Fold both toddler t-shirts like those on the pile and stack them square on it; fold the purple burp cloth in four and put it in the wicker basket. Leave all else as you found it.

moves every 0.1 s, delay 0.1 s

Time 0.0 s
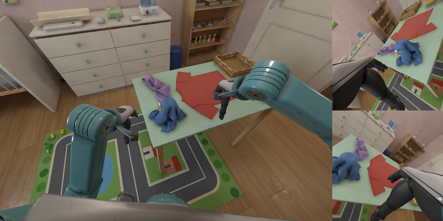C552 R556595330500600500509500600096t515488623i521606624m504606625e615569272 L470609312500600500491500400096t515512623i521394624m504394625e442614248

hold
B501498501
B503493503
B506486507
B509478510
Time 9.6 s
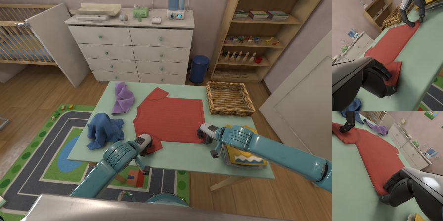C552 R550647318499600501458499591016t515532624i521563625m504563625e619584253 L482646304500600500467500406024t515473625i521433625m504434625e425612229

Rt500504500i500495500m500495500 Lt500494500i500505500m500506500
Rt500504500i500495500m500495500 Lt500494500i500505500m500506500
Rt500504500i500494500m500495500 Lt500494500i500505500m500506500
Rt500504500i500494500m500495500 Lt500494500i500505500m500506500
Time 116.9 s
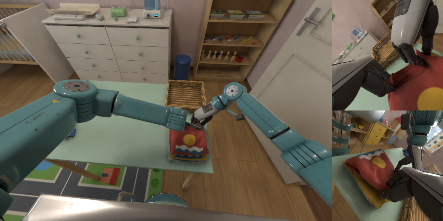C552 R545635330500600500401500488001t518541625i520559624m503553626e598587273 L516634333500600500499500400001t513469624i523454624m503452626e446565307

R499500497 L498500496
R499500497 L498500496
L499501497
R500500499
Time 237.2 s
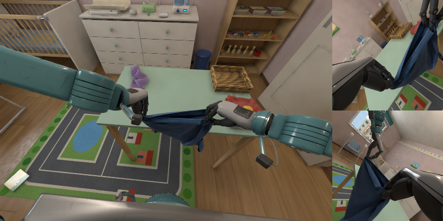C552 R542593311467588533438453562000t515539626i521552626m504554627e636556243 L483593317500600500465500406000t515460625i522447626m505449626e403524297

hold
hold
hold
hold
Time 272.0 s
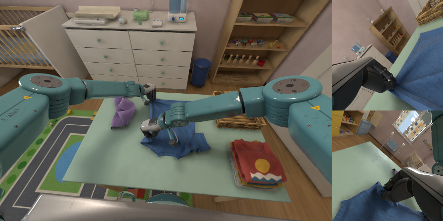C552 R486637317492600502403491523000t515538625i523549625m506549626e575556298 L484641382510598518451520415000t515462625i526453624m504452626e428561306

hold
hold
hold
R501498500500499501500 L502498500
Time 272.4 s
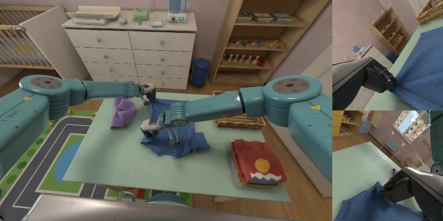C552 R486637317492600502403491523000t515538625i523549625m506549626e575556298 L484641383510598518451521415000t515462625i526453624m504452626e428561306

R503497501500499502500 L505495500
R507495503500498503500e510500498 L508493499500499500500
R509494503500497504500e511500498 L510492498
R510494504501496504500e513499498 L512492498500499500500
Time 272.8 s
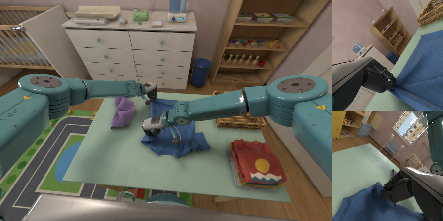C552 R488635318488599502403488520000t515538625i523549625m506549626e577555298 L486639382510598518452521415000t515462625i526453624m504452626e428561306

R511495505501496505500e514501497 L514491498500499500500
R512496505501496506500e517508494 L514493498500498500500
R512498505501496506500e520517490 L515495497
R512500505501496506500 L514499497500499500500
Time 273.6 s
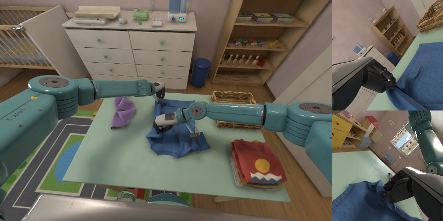C552 R498634322471596502405471508000t515538625i523549625m506549626e592567290 L498636381509598519456521413000t515462625i526453624m504452626e433562307

R514509503500496507500 L515507498501498500500
R513510502501496506500 L513507499
R512509502501497505500 L512508498500499500500e514505499
R508508501500498504500 L509507499500499499500e511503499
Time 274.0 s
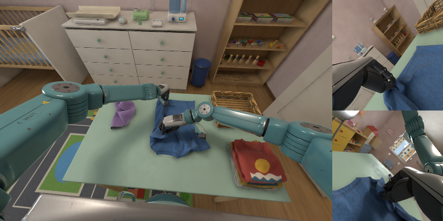C552 R503638323462593501407462502000t515538625i522549625m506549626e595578282 L504639380509598520458522412000t515462625i526453624m504452626e439566306

R505506501500498503500 L506505499
R502503500501499501500 L503503499
R501501500 L501501500
hold
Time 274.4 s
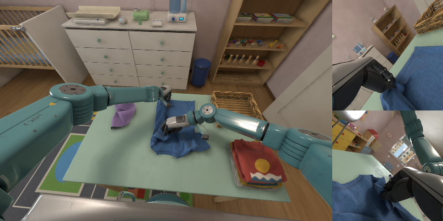C552 R505640323459591501409459500000t515538625i522549625m506549626e595582280 L506641379510598520459522412000t515462625i526453624m504452626e442567306

hold
hold
hold
hold
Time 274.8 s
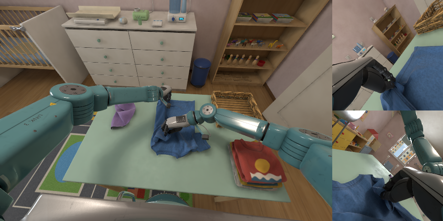C552 R505640323459591501409459500000t515538625i522549625m506549626e595582280 L506641380510598520459522412000t515462625i526453624m504452626e442567306

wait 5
R501501500 L501501500
R502501500
R504502500 L503502500
R505503499 L504503500500500501500
R506503499 L505504500
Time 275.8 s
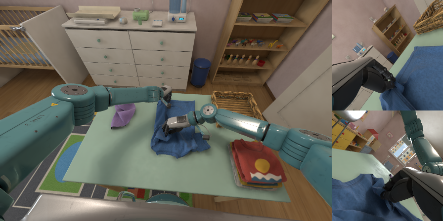C552 R506640323459591501409459500000t515538625i522549625m506549626e595582279 L507642380510598520459522412000t515462625i526453624m504452626e443567306

R507503499 L505503499499500500500
R507504499 L504503500
R506504499 L504503500
R504503499 L503503500500500501500
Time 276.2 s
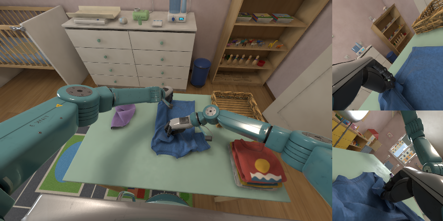C552 R509642323459591501409459500000t515538625i522549625m506549626e597583278 L509643379509598519459521411000t515462625i526453624m504452626e446568306

R502501500 L502502500
R501500500
hold
R500500500
hold
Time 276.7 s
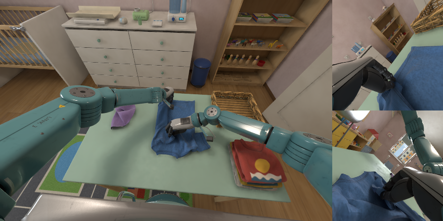C552 R510642323459591501409459500000t515538625i522549625m506549626e597583277 L510644379509598519459521411000t515462625i526453624m504452626e447569305

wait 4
R501500500 Lt502480492
Rt502514495i498496498m499498498 L501500500t501488495i495505498m500500498
R502500500t501498498i499511501m498512499 Lt500503498i496489501m500487500
R502500500t500486499i499515500m498520500 L502500501t500514499i497479501m500482500
R502500500t500483499i499519500m499518499 Lt501517500i497477500m500478500
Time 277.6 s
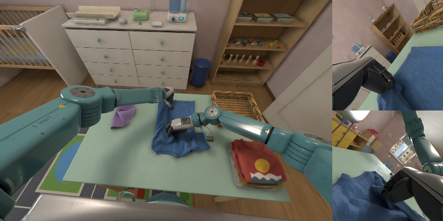C552 R511642323459591501409459500001t515538624i522555626m505555625e597583277 L510644379509598519459521411000t514462623i523448625m504446625e448569305

R502500499t500485500i499515499m500513499 L501499500m500486500
R502500499t500494500i500508500m500506500 L501499500t500506501i499493500m500493500
R502500500 Lm500499500
R502499500 L501500501
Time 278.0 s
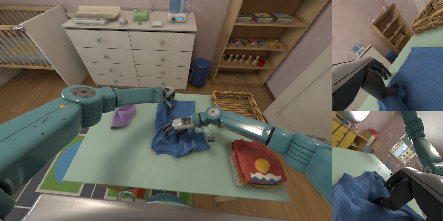C552 R511642322459591501409459500034t515522624i521571625m504571625e598583277 L511643380509598519459521411034t515478624i521429625m504429625e448568305

R502499500
Rm500499500 L501500500
hold
hold
hold
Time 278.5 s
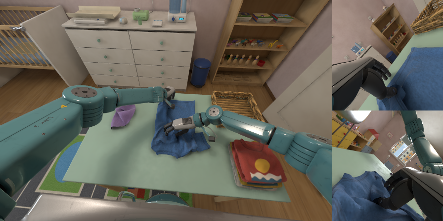C552 R512642322459591501409459500034t515522624i521571626m504571626e598583277 L511643380509598519459521411034t515478625i521429626m504429625e449568305

R502500500 L501499500
R505499500 L502497500
R508498499 L503495500
R510497499e508495499 L504494499
R512496499 L503493500
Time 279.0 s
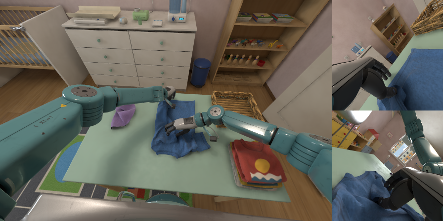C552 R514642322459591501409459500034t515522624i521571626m504571626e600582276 L512642380509598519458521411034t515478625i521429626m504429625e449568305

R513495499 L502491500
R513495499500502499500 L501491499499501500500
R512494499499504498500 L500491499
R511492499499505498500 L500491499499502500500
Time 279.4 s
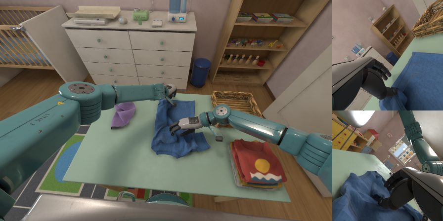C552 R519640322460592501408460501034t515522624i521571626m504571626e604580274 L513639379509598518458520411034t515478625i521429626m504429625e448566306

R511491499500506498500 L499491499499503500500
R511490500500506498500 L497491498499503501500
R510490501500506498500 L496491497499502501500
R509490501500505498500 L496492497499502500500
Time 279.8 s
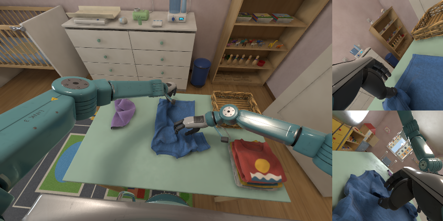C552 R524636322463593504408463509034t515522624i521571626m504571626e611576272 L512635379509598517455519413034t515478625i521429626m504429625e445562308

R507491501500504498500 L495492498499502500500
R505493500499503499500 L496494498
R504495501499502499500 L497496499499501501500
R502497500
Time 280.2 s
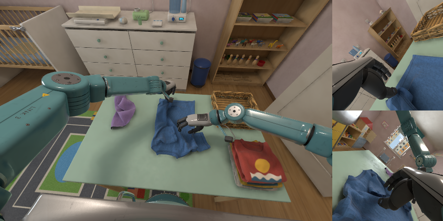C552 R528632322466594506408465515034t515522624i521571626m504571626e615572271 L510632378509598515453518414034t515478625i521429626m504429625e442560308

hold
hold
hold
R504500505500501499500t500495500i500505500m500506500e501495502 L497499499500501500500
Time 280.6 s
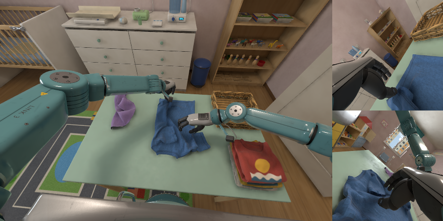C552 R528631322466594506407466516034t515522624i521571626m504571626e615571271 L510631378508599515452517414034t515478625i521429626m504429625e441559309

R508499510500503498500t500494500 L492498497499503500500
R512498516500504497500i500505500 L487497495498505501500e487488502
R515498520499504496500 L484496493498506502500
R518497525498505495500 L483495491498508502500
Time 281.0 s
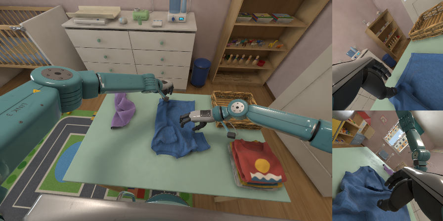C552 R532631327470595507407469520044t515517624i521576626m504576626e615569272 L506630376508599513447515416034t515478625i521429626m504429625e438556309

R519498527498506495500 L481495488497509502500
R517499528499507494500 L483495485497509502500
R514499527499507494500 L486496483497509502500
R510499527499506494500e490489514 L490497482496510502500
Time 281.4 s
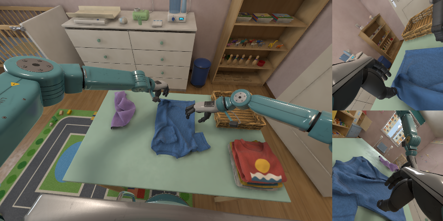C552 R540630339478597507407477529045t515517624i521577626m504577626e613566276 L499628370506599509437511423034t515478625i521429626m504429625e429550309

R506500526500506494500 L494498480497510502500
R503501526501506494500 L497499476498510502500
R501502526502506495500 L499500471498510502500e490491498
R499503527504506495500 L501500466498510502500e489491497
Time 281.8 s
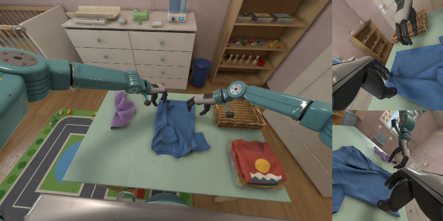C552 R543630350487599508409485538045t515517624i521577626m504577626e608562282 L496627361504600504426506433034t515478625i521429626m504429625e424546308

R498505527504506495500 L502500463498510501500e487495496
R497506526504506495500 L503501461499510501500e488497496
R496506525504506495500 L505500461499510502500e489498496
R497506522503506495500 L506500463498510502500e494498498
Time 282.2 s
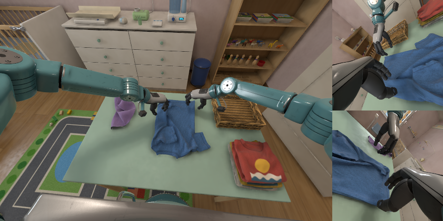C552 R542633362495599514411489545045t515517624i521577626m504577626e600562287 L497628345503600503416504445034t515478625i521429626m504429625e419544307

R497506518503506495500 L507500466498510501500e497497499
R497505514503506495500 L508500472499510501500
R498504510503505495500 L510501477499509502500
R498503506502503497500 L514501482499507501500
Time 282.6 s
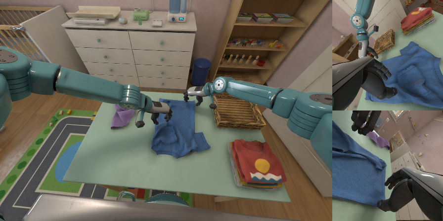C552 R541635369504598518415493552045t515517624i521577626m504577626e593561292 L500627331501600501409501458034t515478625i521429626m504429625e417543306

R498503504 L518501485499505500500
R499502504 L523502486499503500500
R499502503 L528504486500503500500
R499502503 L532505488500503500500
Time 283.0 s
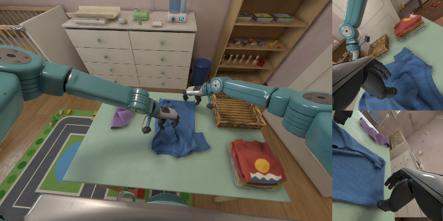C552 R541636371506598519416494554045t515517624i521577626m504577626e590561293 L509628324500600500406499465034t515478625i521429626m504429625e422544308

R499502502 L534505488500503500500
R499502502 L536506489500504500500e533508505
L537507490500504500500e535507504
R499502501 L536507492500503500500e535508502
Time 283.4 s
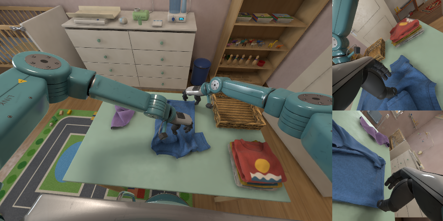C552 R540637372505598519416494554045t515517624i521577626m504577626e588563293 L524631319499600499405499470034t515478625i521429626m504429625e434549310

R500502501 L535508494501503499500e532509499
R500503501 L533509496
R500504500 L531509497500502500500
R499506499 L527510497
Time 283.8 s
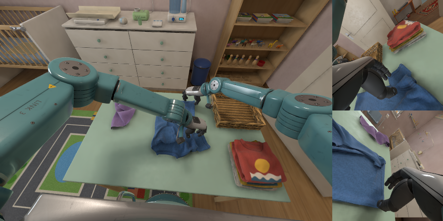C552 R540638372506598519416494554045t515517624i521577626m504577626e587564293 L539635317500600500404500473034t515478625i521429626m504429625e449552310

R500506500 L523510498
R500504500 L517509499
R500502500 L512506499
R500502500 L506503500
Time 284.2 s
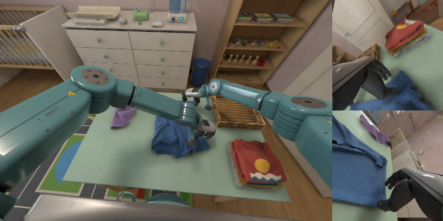C552 R540640372505598519416494554045t515517624i521577626m504577626e586565293 L547638316499600499403499474034t515478625i521429626m504429625e460556308

R500501500
hold
hold
hold
R500502500 L500502500e497508499
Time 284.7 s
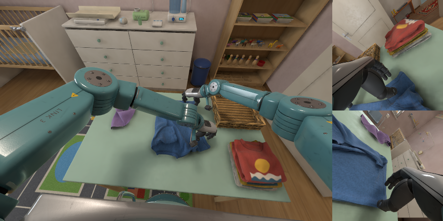C552 R540640372505598519416494554045t515517624i521577626m504577626e586566293 L548639316500600500403499474034t515478625i521429626m504429625e461557307

R500504500 L500505500e496512498
R500506500 L500507501500500499500e497513497
R500507500 L500508501e497513496
R499509500 L501510500501500499500e498514496
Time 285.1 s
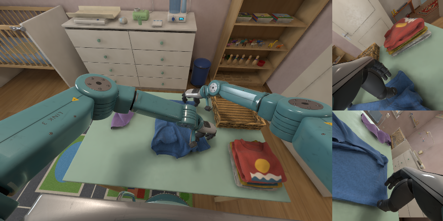C552 R540642372505598519416494554045t515517624i521577626m504577626e585567292 L548641316500600500403500474034t515478625i521429626m504429625e460561306

R500510501 L501512500501500499500e499514496
R500510500 L501511500e499514495
R500508500 L501509500500500499500
R500506500 L500508500
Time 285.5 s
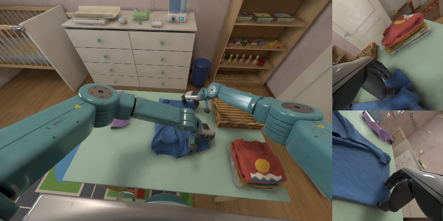C552 R540646372505598519416494554045t515517624i521577626m504577626e582569292 L549646316501600500403501474034t515478625i521429626m504429625e459567304

R500505500 L500506500
hold
Lm500499500
Lt501500500
hold
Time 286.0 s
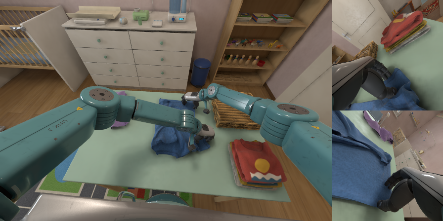C552 R540647373506598519416494554045t515516624i521577626m504577626e580571292 L549647316502600500403502474034t514478624i521429626m504429625e460568304

Rt501503501i500497500m500497500 Lt501497500i500503500m500503500
R500503500t500505501i500494500m500494500 Lt501495500i500506500m500505500
Rt500505500
R500503500t500506500i500494500m500494500 L501502500500500499500t501494500i500506500m500505500
Rt500507500i500494500m500494500 Lt501494500i500506500m500505500
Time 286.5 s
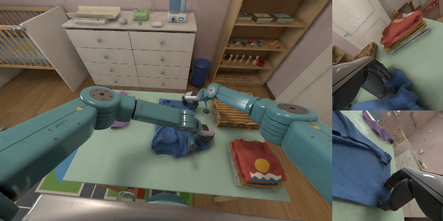C552 R540647373506598519416495554039t514518625i521572626m504571626e580571292 L549647316502600500403502474027t515476625i521434626m504433625e460568304

Ri500494500m500494500 Lt500494500i500506500m500505500
Rt501507500i500494500m500494500 L500503501t500493500i500506500m500505500
Rt501508500i500494500m500494500 Lt500497499i500506500m500505500
Rt501509499i500493499m500494499 L500503501i500506500m500505500
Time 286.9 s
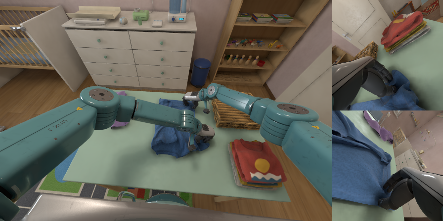C552 R540647373506598519416495554028t514521625i521565626m504564626e580571292 L549647316502600500403502474018t515473625i521441626m504439625e460569304

Rt501509499i500493499m500494499 Li500507500m500505500
Rt502509499i500494500m500494500 Li500507500m500505500
Ri500496500 Li500507499m500505500
Rt501506500i500495500m500495500 Li500506498m500505500
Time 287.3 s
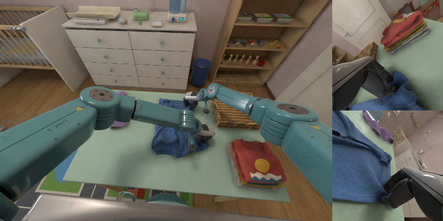C552 R540647373506598519416495554013t514529625i521558626m504557625e580571292 L549647316502600500403502474011t515472624i521448626m504445625e460569304

Rt501506500i500494500m500495500 Lm500505500
Rt501506500i500494500m500495500 Lm500505500
Rt501507500i500493499m500495500 Lt501497500i500499501m500501500
Rt501508499i500493498m500494499 Lt501490498i499503499m500502499
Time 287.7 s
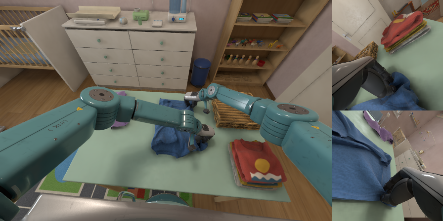C552 R540647373506598519416494554003t514533625i522553626m504551626e580571292 L549647316502600500403502474006t515472624i521453624m504451626e460569304

Rt501508499 Lt502483495i499509496m500504497
Rt501507498i499496499m500498499 Lt502479494i498512495m501506497
Rt502514496i498492497m501497498
Rt503521493i498487495m501494497
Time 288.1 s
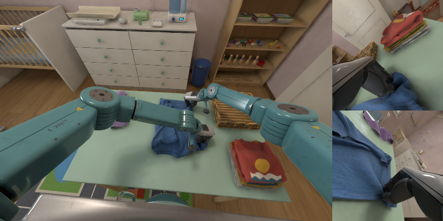C552 R540647373506598519416494554000t514535625i522549625m504548625e580571292 L549647316502600500403502474000t515468624i520453624m504453624e460569304

Rt503523492i498486494m501493497 Li501512494m500504498
Lt503482494
hold
R499503500i496489495 Lt502482494
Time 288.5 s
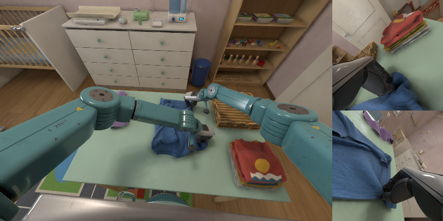C552 R540647373506598519416494554000t514536625i523547624m505548626e580571292 L549647316502600500403502474000t515467624i521452625m504453624e460569304

Rm500493496
R499502500 L501502500e499507497
Ri498488494 Le498509496
R499502501
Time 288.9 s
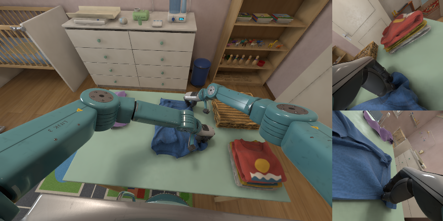C552 R540647373506598519416494554000t513536625i521547625m504547625e580571292 L549647316502600500403502474000t515467624i521452625m504453624e459570303

Rt504523492
hold
R499502500 L501502500
hold
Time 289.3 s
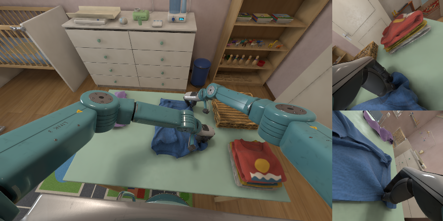C552 R539647373506598519416494554000t512536625i518547624m504547625e579571292 L549647316502600500403502474000t515467624i521452625m504453624e459571303

R499502501
hold
hold
R499502500 L501502500
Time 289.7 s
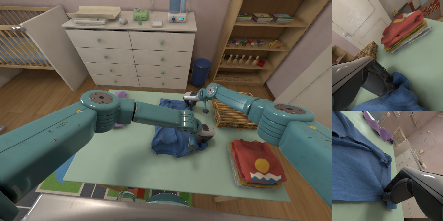C552 R539647373506598519416494554000t512536625i518547624m504547626e579571292 L550647316502600500403502474000t515467624i521452625m504453624e459571303

hold
R499502501
hold
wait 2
R500501500 L502500500
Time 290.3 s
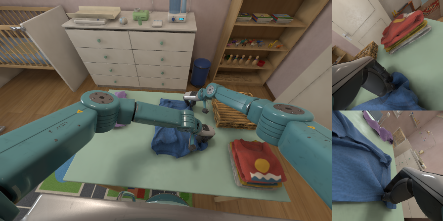C552 R539647373506598519416494554000t512536625i518547624m504547626e578571292 L550647317502600500403502474000t515467624i521452625m504453624e459571303

R500500500 L503498500
R500499500 L504495500e500503499
R500497500 L504493499e499504499
R500495500 L502491499i498513494e498502499
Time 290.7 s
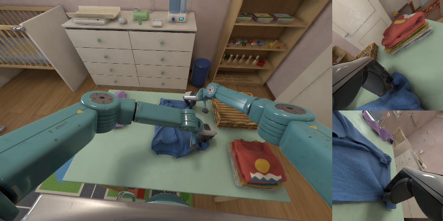C552 R539647373506598519416494554000t512536625i518547624m504547626e579571292 L551646316502600500403502474000t515467624i521452625m504453624e460571303

R501494500 L502489500e498500500
R500494500 L501489500
R499495500501500499500 L500489500500501500500i495511495
R498494500 L498488501t501482494m500505498
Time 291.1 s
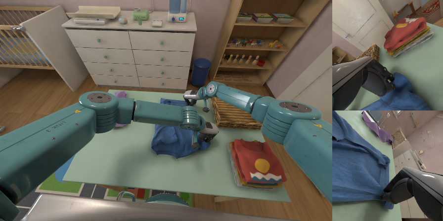C552 R539644373506598519416494554000t512536625i518547624m504547626e581569292 L551641316502600500403502474000t516467624i525454624m504453624e459571303

R498494500 L497489501500502500500
R498495500 L496490501i496512494
R498496500 L496491501500501499500t502481494m501505498
R498497500 L497493500
